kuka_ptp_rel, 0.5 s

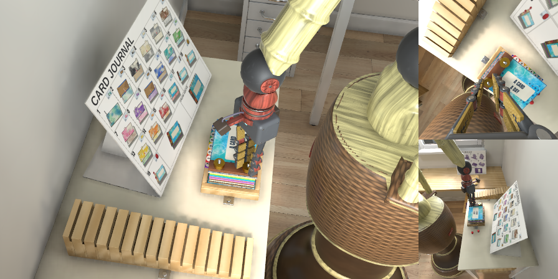R joints -39 -7 42 120 0 26 163, 301 222 900, 0 -1 -100, 84 -55 0, 21. Torso joints 220. Camera 99 953 1876, 24 -59 -77, -90 -43 5

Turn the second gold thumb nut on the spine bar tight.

PTP_REL {A1 0.00, A2 -0.21, A3 0.06, A4 0.20, A5 -0.02, A6 -0.26, A7 -1.22}
GRIP(31.6)
